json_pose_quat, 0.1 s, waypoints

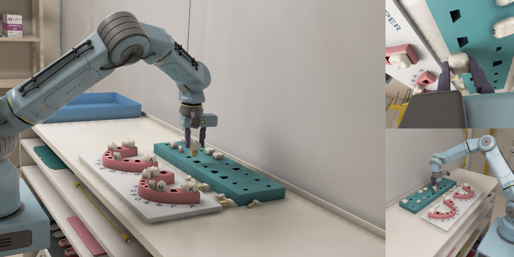R 612 -8 94, 1 1 -100, 98 -18 0, 32. Base. Camera -87 -1200 471, 50 84 -23, 87 -50 6
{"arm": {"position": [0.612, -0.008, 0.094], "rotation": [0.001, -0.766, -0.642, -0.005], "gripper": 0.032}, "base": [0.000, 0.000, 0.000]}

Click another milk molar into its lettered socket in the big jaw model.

{"arm": {"position": [0.553, -0.038, 0.096], "rotation": [0.001, -0.912, -0.410, 0.000], "gripper": 0.000}, "base": [0.000, -0.001, 0.000]}
